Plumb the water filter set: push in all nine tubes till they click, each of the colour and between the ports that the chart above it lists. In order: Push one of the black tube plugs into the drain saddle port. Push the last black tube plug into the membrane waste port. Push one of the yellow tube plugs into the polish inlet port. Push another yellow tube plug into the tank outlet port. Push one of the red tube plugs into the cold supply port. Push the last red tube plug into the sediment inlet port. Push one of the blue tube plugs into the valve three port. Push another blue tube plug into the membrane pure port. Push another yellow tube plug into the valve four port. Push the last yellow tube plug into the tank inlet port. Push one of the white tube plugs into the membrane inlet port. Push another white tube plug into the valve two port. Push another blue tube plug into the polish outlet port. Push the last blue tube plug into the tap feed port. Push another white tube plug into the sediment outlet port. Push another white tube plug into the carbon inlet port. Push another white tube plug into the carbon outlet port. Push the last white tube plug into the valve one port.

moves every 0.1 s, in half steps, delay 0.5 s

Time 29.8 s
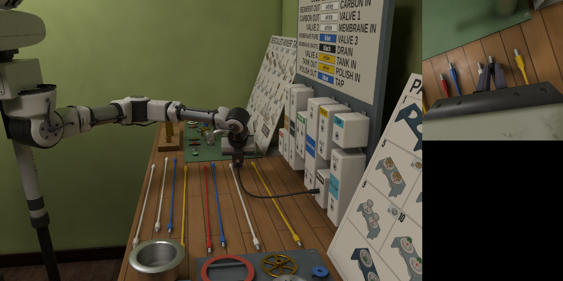C518 R520625551502587549600501495011e433568553

R512454449500522500500e508472497
R514448422500538500500e505470498
R520454402500550500500e509472495
R523466395500556500500e509480493
R526476394500560500500e513484490
R527480397500560500500e513490490
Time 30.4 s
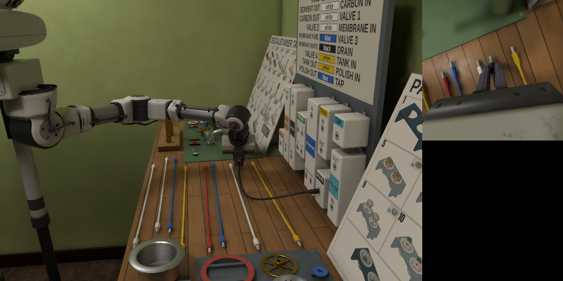C518 R521622548504587549600501491011e434567552

R527484401500560500500
R531486402498560499500
R534490401498560499500e517494485
R537492403498560499500e523492479
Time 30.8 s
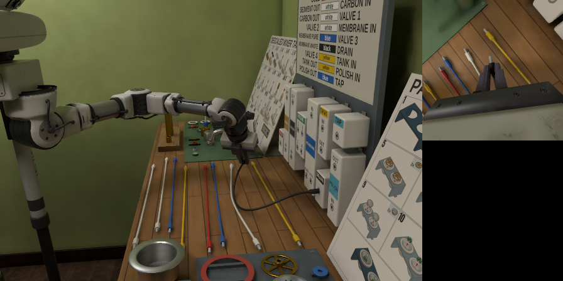C518 R525613529521587545590501456011e435562551

R542492403500560500500e528496475
R549494401500560500500
R560498401498556499500
R569500409498550499500
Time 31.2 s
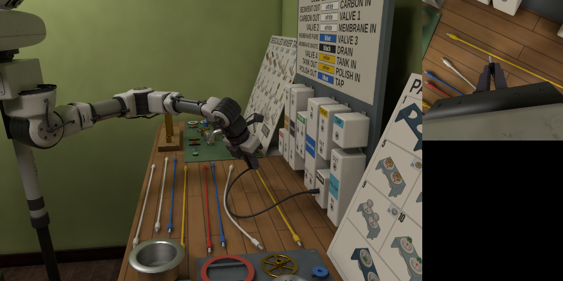C518 R531610508538587532563500423011e439561549

R570502433499532497500e544504449
R563504461501514498500e538496455
R543502485
R521500496
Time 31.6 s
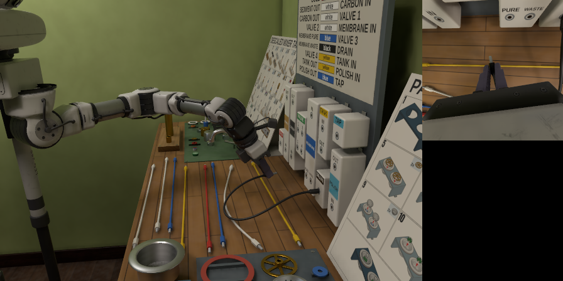C518 R540609488548587513526501403011e444560543

R508500501
hold
hold
hold
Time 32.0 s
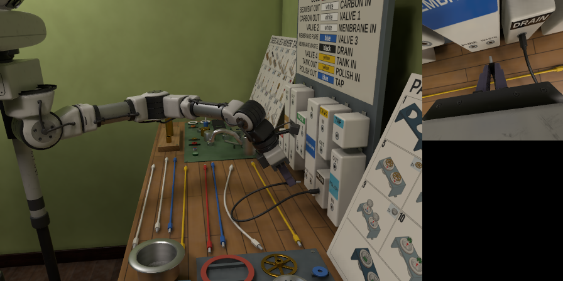C518 R553609476549587503506500400011e453561533

hold
R505496498
R513492494
R517492494
R516496498
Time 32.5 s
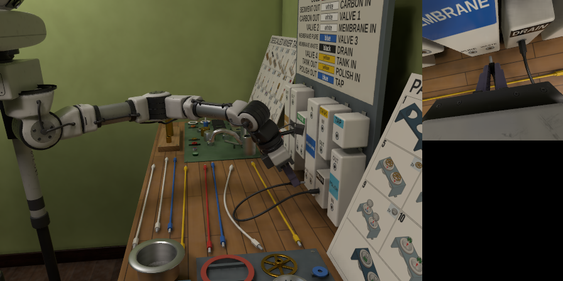C518 R555609475550587503507500400011e455561531

R519500501
R521500502
R514500502
hold
hold
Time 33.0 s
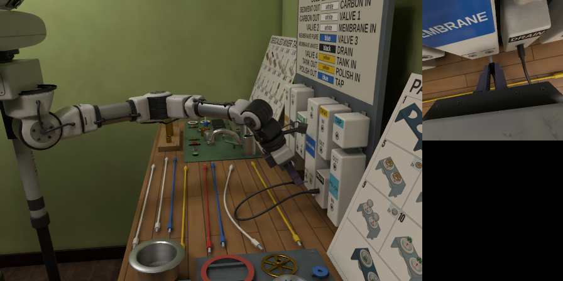C518 R557608475550587503507500400011e456561529

hold
R511500500
R517500500
R521500502
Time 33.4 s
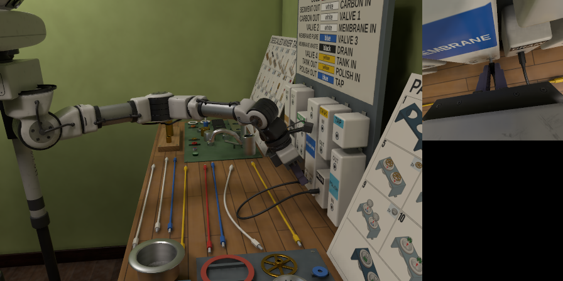C518 R560608475549587503507500400011e458561526

R525500502
hold
hold
hold
R506500500
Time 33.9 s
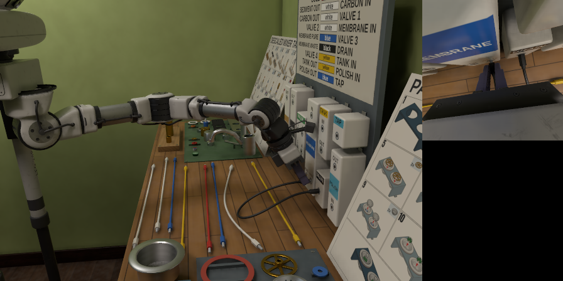C518 R561608475549587504507500400011e459561525

R497500501
R496500500
hold
hold
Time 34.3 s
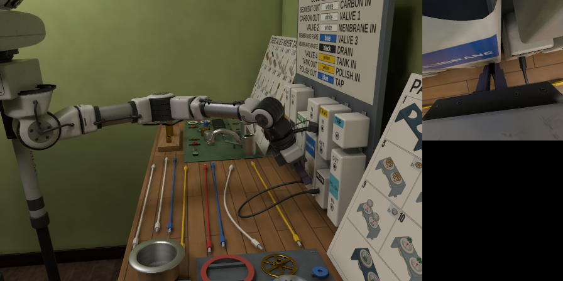C518 R562608475548588504507500400011e459561523

R500498500500500500500
hold
hold
hold
